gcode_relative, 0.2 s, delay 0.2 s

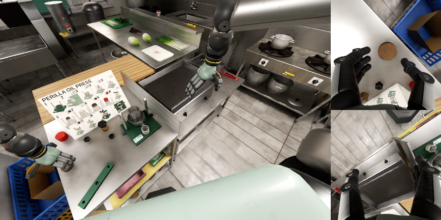R 513 -300 333, 0 0 -100, 0 100 0, 126, tips 0 -75 145, 23 74 147, 0 74 147, -23 74 147. L 432 465 62, -2 0 -100, 37 93 0, 71, tips 0 45 145, 23 -43 147, 0 -44 147, -23 -44 147. Base. Camera 128 -16 726, 61 -15 -78, -24 -97 0

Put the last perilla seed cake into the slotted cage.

T2 G91 G1 X0.0 Y0.0 Z0.0 A0.0 B0.0 C0.0 S72.0
